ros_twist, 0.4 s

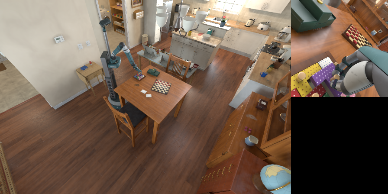R 555 -164 63, 4 -2 -100, 94 -34 5, 3, tips 15 38 124, 24 59 125, 6 53 125. Base. Camera 741 -1996 1535, -3 65 -76, 100 5 1

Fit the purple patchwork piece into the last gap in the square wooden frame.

twist: {linear: {x: 0.001, y: 0.000, z: -0.030}, angular: {x: 0.00, y: 0.00, z: 0.00}}
gripper: {position: 0.000}
thumb: {thumb_x: 0.000, thumb_y: 0.000, thumb_z: 0.000}
index: {index_x: 0.000, index_y: 0.000, index_z: 0.000}
middle: {middle_x: 0.000, middle_y: 0.000, middle_z: 0.000}
cmd_vel: {linear: {x: 0.000, y: 0.000}, angular: {z: 0.000}}
